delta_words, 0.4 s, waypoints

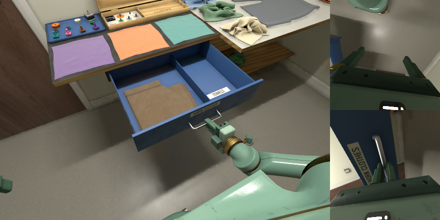R 176 555 330, -41 33 85, 15 94 -29, 12. L -348 314 28, 0 100 -1, -90 0 -43, 110. Base. Head -26 54. Camera 1245, 0 81 58, 100 0 0

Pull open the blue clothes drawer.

R right 10 near 20 tipaway 0 close 4 L near 1 B500500500 E500500
